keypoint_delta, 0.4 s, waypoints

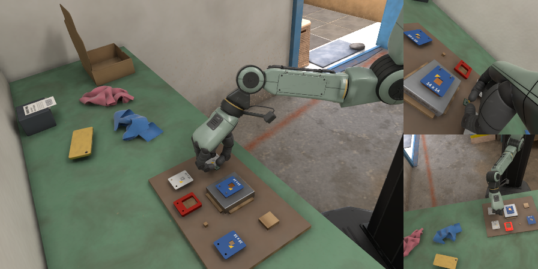R -35 611 616, -10 100 0, -84 -8 -54, 0, tips 22 40 129, 25 67 131, 8 53 80, -13 50 71. Camera 657, -7 62 78, 99 11 0

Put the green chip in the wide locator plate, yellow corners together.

R517486487477500501487497480t501505498i501495498m500500499r500501499
